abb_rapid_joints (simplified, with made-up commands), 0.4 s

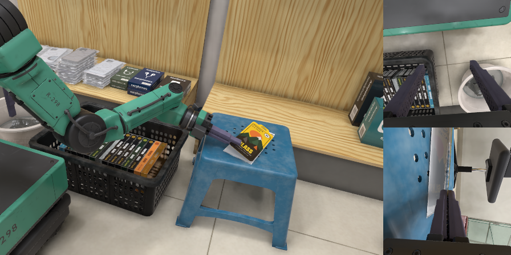R joints 15 19 21 74 122 65 -7, 433 -621 287, 4 -96 -27, -10 -27 96, 1. L joints 49 44 -84 144 54 -99 95, 277 62 296, 0 0 -100, 0 100 0, 80. Torso joints 202. Camera -315 -632 796, 82 17 -55, 28 -95 12
T_ROB_R: MoveAbsJ [14.6,19.3,21.4,74.1,121.5,65.2,-6.8], v10, fine, tool0;
T_ROB_R: g_MoveTo 0.9;
T_ROB_L: MoveAbsJ [48.5,44.0,-83.6,143.7,53.7,-99.4,94.9], v10, fine, tool0;
T_ROB_L: g_MoveTo 80.0;
Set_torso [202.2];

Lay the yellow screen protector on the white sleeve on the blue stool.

T_ROB_R: MoveAbsJ [14.6,19.3,21.4,73.9,121.6,65.0,-6.8], v10, fine, tool0;
T_ROB_R: g_MoveTo 15.9;
